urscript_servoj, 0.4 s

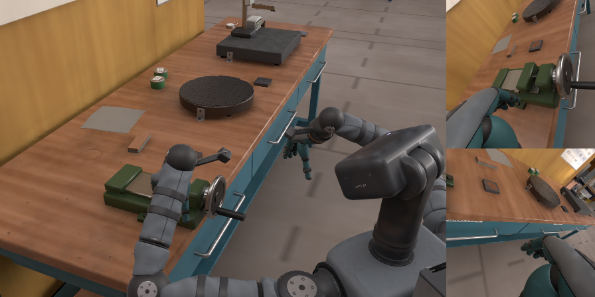R joints 98 30 -68 94 -114 97 -122, 513 -79 1006, 0 0 -100, 100 0 0, 96, tips 15 -12 123, 21 106 124, 4 106 125, -13 107 122, -28 104 102. L joints 96 69 -55 106 81 -98 33, 437 299 1037, 0 0 -100, -100 0 0, 96, tips 15 12 123, 21 -106 124, 4 -106 125, -13 -107 122, -28 -104 102. Torso joints 610. Camera -383 515 1711, 79 -32 -52, -38 -93 0
servoj([1.7173, 0.5152, -1.1954, 1.6425, -1.9968, 1.7012, -2.1259]) # right
rq_move(0) # right
set_thumb([0.015, -0.012, 0.123]) # right
set_index([0.021, 0.106, 0.124]) # right
set_middle([0.004, 0.106, 0.125]) # right
set_ring([-0.013, 0.107, 0.122]) # right
set_little([-0.028, 0.104, 0.102]) # right
servoj([1.6735, 1.2093, -0.9615, 1.8455, 1.4159, -1.7086, 0.5684]) # left
rq_move(0) # left
set_thumb([0.015, 0.012, 0.123]) # left
set_index([0.021, -0.106, 0.124]) # left
set_middle([0.004, -0.106, 0.125]) # left
set_ring([-0.013, -0.107, 0.122]) # left
set_little([-0.028, -0.104, 0.102]) # left
set_torso([0.610])

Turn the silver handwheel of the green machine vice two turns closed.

servoj([1.7129, 0.5152, -1.1887, 1.6438, -1.9841, 1.7141, -2.0923]) # right
rq_move(28) # right
set_thumb([0.015, -0.001, 0.124]) # right
set_index([0.021, 0.095, 0.125]) # right
set_middle([0.004, 0.094, 0.125]) # right
set_ring([-0.013, 0.095, 0.122]) # right
set_little([-0.028, 0.095, 0.106]) # right
servoj([1.6746, 1.2085, -0.9609, 1.8456, 1.4175, -1.7109, 0.5702]) # left
